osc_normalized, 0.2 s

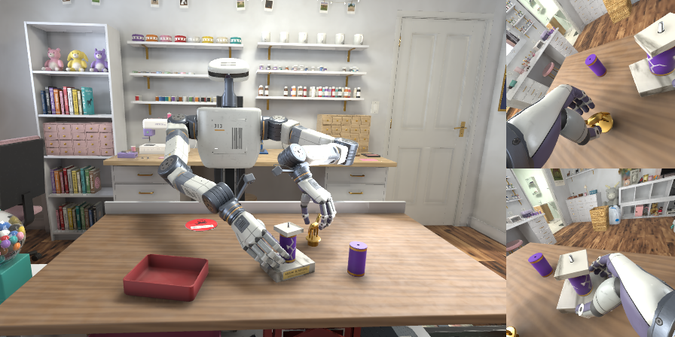R 739 144 58, -5 74 -67, 99 11 4, 74, tips 15 2 125, 21 91 126, 4 92 125, -13 92 121, -28 94 107. L 597 276 75, -1 2 -100, -72 -69 -1, 37, tips 15 -21 124, 21 -73 125, 4 -73 125, -12 -74 122, -28 -77 110. Base. Camera 1500 23 439, -98 6 -21, 6 100 2

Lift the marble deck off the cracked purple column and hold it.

[0.000, 0.000, 0.000, 0.000, 0.000, 0.000, -0.54, 0.000, 0.000, 0.000, 0.000, 0.000, 0.000, 0.000, 0.000, 0.000, 0.000, 0.000, 0.000, 0.000, 0.000, 0.000, 0.065, -0.048, 0.201, 0.001, -0.003, -0.014, -0.56, 0.000, 0.037, 0.000, 0.000, -0.038, 0.000, 0.000, -0.034, 0.000, 0.000, -0.041, 0.000, -0.003, -0.035, -0.005, 0.000, 0.000, 0.000]
